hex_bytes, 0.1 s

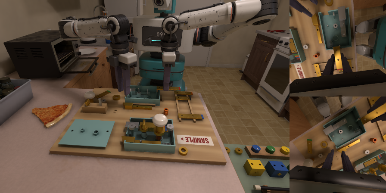R -90 331 574, 0 100 1, 74 0 -68, 31. L 97 337 621, 1 100 0, 7 0 100, 25. Base. Camera 1331, 0 53 85, 100 0 0

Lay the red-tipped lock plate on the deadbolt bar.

7467D882C80181560CC258FF8667F0800800800E1B800800800
